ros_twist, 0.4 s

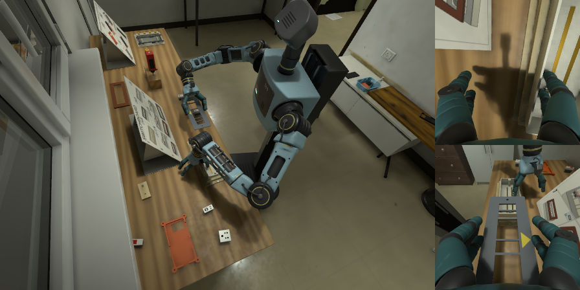R 405 -91 146, -22 79 -57, 96 26 0, 80, tips 19 -48 131, 19 48 131, -19 50 131, -19 -50 131. L 433 182 37, 14 -4 -99, -93 -34 -12, 112, tips 19 66 131, 19 -66 131, -19 -66 131, -19 66 131. Base. Camera 462 680 933, -15 -56 -81, -99 13 9

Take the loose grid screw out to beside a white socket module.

right_twist: {linear: {x: 0.000, y: 0.000, z: 0.000}, angular: {x: 0.00, y: 0.00, z: 0.00}}
right_gripper: {position: 0.080}
right_thumb: {thumb_x: 0.000, thumb_y: 0.000, thumb_z: 0.000}
right_index: {index_x: 0.000, index_y: 0.000, index_z: 0.000}
right_middle: {middle_x: 0.000, middle_y: 0.000, middle_z: 0.000}
right_ring: {ring_x: 0.000, ring_y: 0.000, ring_z: 0.000}
left_twist: {linear: {x: 0.004, y: -0.010, z: 0.001}, angular: {x: 0.00, y: -0.01, z: 0.13}}
left_gripper: {position: 0.112}
left_thumb: {thumb_x: 0.000, thumb_y: 0.000, thumb_z: 0.000}
left_index: {index_x: 0.000, index_y: 0.000, index_z: 0.000}
left_middle: {middle_x: 0.000, middle_y: 0.000, middle_z: 0.000}
left_ring: {ring_x: 0.000, ring_y: 0.000, ring_z: 0.000}
cmd_vel: {linear: {x: 0.000, y: 0.000}, angular: {z: 0.000}}
